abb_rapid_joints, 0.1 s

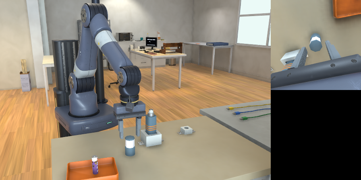R joints -1 35 89 0 56 -164, 507 6 84, 0 -1 -100, -25 -97 1, 54. Torso joints 502. Camera 1214 -432 480, -81 53 -26, 55 83 -1
MoveAbsJ [-0.9,35.3,88.9,-0.4,55.9,-164.5], vmax, fine, tool0;
g_MoveTo 53.8;
Set_torso [501.7];

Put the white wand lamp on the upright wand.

MoveAbsJ [-1.0,37.5,89.7,-0.5,52.8,-164.4], vmax, fine, tool0;
